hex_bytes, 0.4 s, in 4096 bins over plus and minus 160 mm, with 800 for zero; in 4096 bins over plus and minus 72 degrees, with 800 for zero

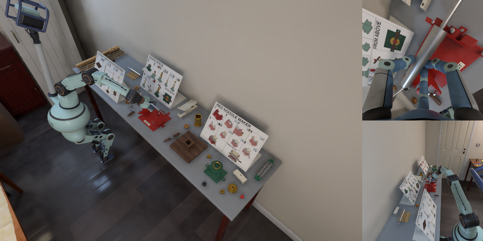R -239 1258 1222, 41 82 39, -60 57 -56, 16, tips 0 -26 147, 7 8 142, -7 8 142. Base. Camera 1396, -1 76 65, 100 2 0

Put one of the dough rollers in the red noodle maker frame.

805819830800800800FEE800800800800800800800800800800800800
